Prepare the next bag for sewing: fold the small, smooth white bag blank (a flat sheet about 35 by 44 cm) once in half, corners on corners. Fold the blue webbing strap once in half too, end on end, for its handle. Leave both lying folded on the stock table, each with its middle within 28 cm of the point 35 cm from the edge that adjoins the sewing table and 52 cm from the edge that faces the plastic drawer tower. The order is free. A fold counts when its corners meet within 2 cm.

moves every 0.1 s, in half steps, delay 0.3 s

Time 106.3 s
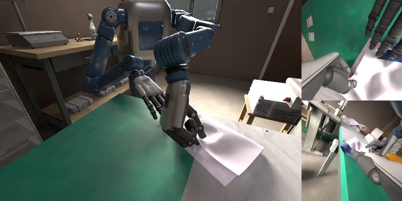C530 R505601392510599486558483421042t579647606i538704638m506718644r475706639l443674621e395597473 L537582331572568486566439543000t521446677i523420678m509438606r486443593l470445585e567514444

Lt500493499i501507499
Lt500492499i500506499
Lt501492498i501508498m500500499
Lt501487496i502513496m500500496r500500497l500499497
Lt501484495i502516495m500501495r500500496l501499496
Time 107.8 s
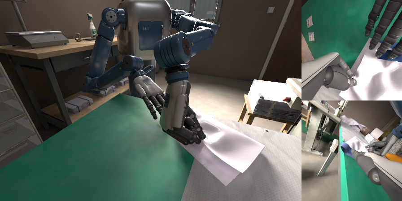C530 R505601392510599486558483421042t579647606i538704638m506718645r475706639l443674621e395597473 L536582331572568486566439543000t521444678i523424679m509438594r486442584l469442576e567514444

L508470520r500498499
R500496500 L507478517
R500490500 L504486509
R501482502m499495505
R501474502
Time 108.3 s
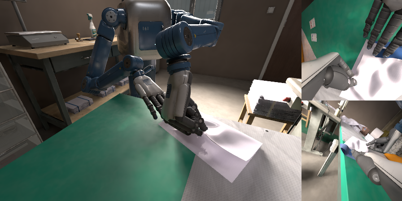C530 R505601392510599486558483421042t579647606i538704638m506718645r475706639l443674621e395597473 L538576334572568485566439543000t521444678i523424679m509436589r486440580l469441573e574512445

R503466501m499498501
R504462499m500502498 L501496504
R504466499m501505496
R502474499m501504496
hold
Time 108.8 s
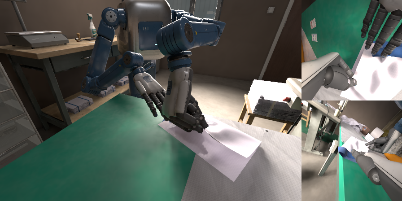C530 R505596392509599488558485420040t579647606i538704638m505713650r475706639l443674621e397596470 L538575335572568486566439543000t521444678i523424679m509436589r486439580l469441573e575512445

R501494502
Rm500501499
hold
R500498504
R492496512500498500500
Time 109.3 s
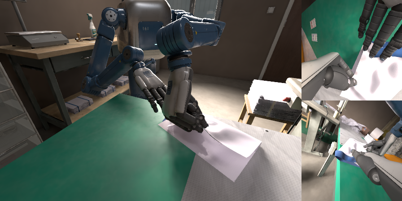C530 R506591392508599488559485420042t579647606i538704638m506718645r475706639l443674621e399595466 L538575335572568486566439543000t521444678i523424679m509436589r486439580l469441573e575511445

R480496521500496500500
R468498532500494500500 L501492504e496494500
R458504540500492500500 L505484507e499488496
R452512542500490500500 L510472509
R453518540500490500500 L514464514
R462524528500490500500 L517460515
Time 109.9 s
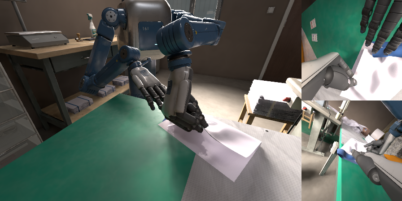C530 R501591397509599488561485422042t579647606i538704638m506718645r475706639l443674621e394595469 L538574335572568486566439543000t521444678i523424679m509436589r486439580l469441573e575511445

R472526517503492501500 L519462516
R484520508503494501500 L516470513
R495512504 L511480511
R501506502 L507490506
hold
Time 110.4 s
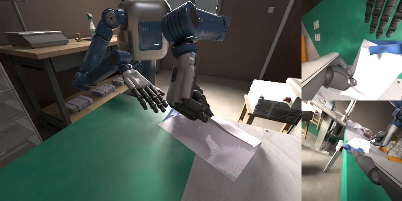C530 R491597404510599489567485428042t579647606i538704638m506718645r475706639l443674621e378592479 L542566338572568485566439543000t521444678i523424679m509436589r486439580l469441573e581507446

hold
hold
hold
hold
hold
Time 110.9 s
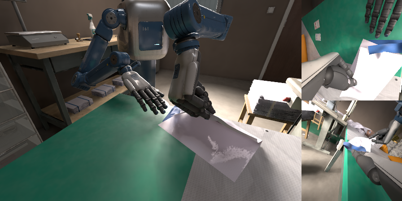C530 R491598404510599489568485428042t579647606i538704638m506718645r475706639l443674621e377592480 L543564339572568486566439543000t521444678i523424679m509436589r486439580l469441573e583506446

R503496503
hold
hold
hold
hold
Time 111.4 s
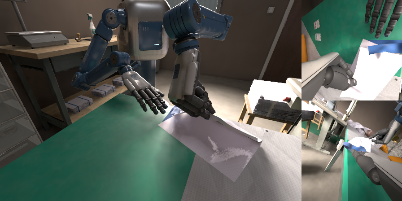C530 R491598404510599489568485428042t579647606i538704638m506718645r475706639l443674621e377592480 L543564339572568486566439543000t521444678i523424679m509436589r486439580l469441573e583506446

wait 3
R507502484
R514504464
R526504445
R534500433 L501498502
R536498434
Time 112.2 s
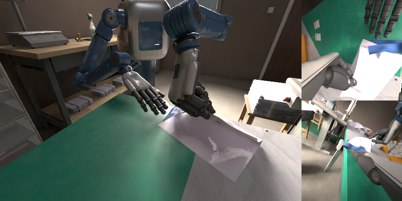C530 R492599402510599489568485428042t579647606i538704638m506718645r475706639l443674621e377592479 L543564339572568486566439543000t521444678i523424679m509436589r486439580l469441573e583506446

R533498442
R524496458
R518496474 L499498503
L496506501
R500498500 L492518497
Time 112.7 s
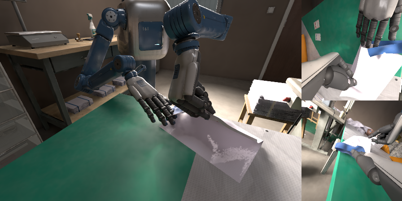C530 R500600386509599490568486428042t579647606i538704638m506718645r475706639l443674621e388592468 L543564339572568486566439543000t521444678i523424679m509436589r486439580l469441573e583506446

R491498506 L487532494
R488498507 L484538491
R485496510 L482538492
R485496510e492502512 L487536494
R488496509 L488528498
